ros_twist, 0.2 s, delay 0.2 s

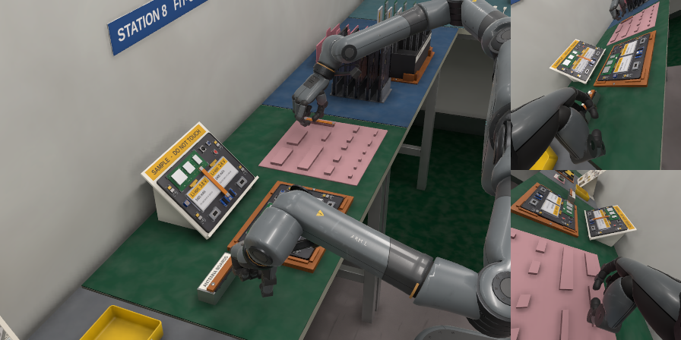R 591 -261 59, 1 -1 -100, 61 79 0, 5, tips 17 31 108, 25 61 109, 6 43 75, -13 40 67. L 501 428 76, 0 -1 -100, -70 71 -1, 9, tips 17 -28 107, 26 -64 109, 6 -44 74, -13 -40 66. Base. Camera 184 1219 869, 31 -79 -53, -94 -34 -5

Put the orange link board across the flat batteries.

right_twist: {linear: {x: 0.005, y: -0.184, z: -0.032}, angular: {x: 0.05, y: -0.01, z: 0.63}}
right_gripper: {position: 0.005}
right_thumb: {thumb_x: 0.000, thumb_y: 0.000, thumb_z: 0.000}
right_index: {index_x: 0.000, index_y: 0.000, index_z: 0.000}
right_middle: {middle_x: 0.000, middle_y: 0.000, middle_z: 0.000}
right_ring: {ring_x: 0.000, ring_y: 0.000, ring_z: 0.000}
left_twist: {linear: {x: 0.000, y: 0.000, z: 0.000}, angular: {x: 0.00, y: 0.00, z: 0.00}}
left_gripper: {position: 0.010}
left_thumb: {thumb_x: 0.000, thumb_y: 0.000, thumb_z: 0.000}
left_index: {index_x: 0.000, index_y: 0.000, index_z: 0.000}
left_middle: {middle_x: 0.000, middle_y: 0.000, middle_z: 0.000}
left_ring: {ring_x: 0.000, ring_y: 0.000, ring_z: 0.000}
cmd_vel: {linear: {x: 0.000, y: 0.000}, angular: {z: 0.00}}
